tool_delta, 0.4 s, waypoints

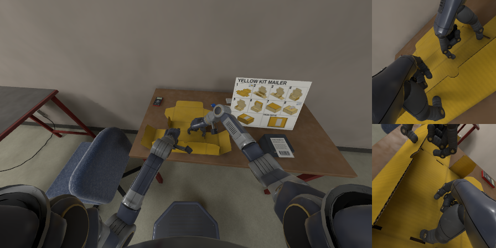R 65 649 436, 0 100 0, -98 0 18, 47, tips 15 4 124, 16 89 124, 6 44 75, -10 40 66, -21 39 59. L -53 617 368, 2 98 19, -19 19 -96, 24, tips 16 -20 106, 16 -74 107, 6 -44 74, -10 -40 66, -21 -39 59. Base. Head 0 52. Camera 665, 0 78 62, 100 0 0

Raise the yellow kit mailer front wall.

R502496512500501499497t497502500i500498500m500500500r500500500l500500499 L513527492487504520497t501497500i501503499m500500500r500500500l500500500 B500500500
